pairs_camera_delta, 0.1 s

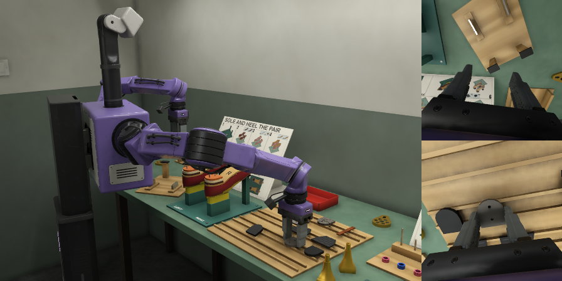R 250 295 1284, 2 97 24, -60 -18 78, 45. L -137 -13 1834, 2 97 24, -52 -19 84, 68. Base. Camera 621, -3 -97 -23

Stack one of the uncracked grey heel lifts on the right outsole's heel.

R: position x=+0 y=-13 z=-3 rotation rx=-0.1 ry=+0.0 rz=+0.0 grip=-3 | L: position x=+0 y=+0 z=+0 | base forward=+0 left=+0 turn_left=+0.0
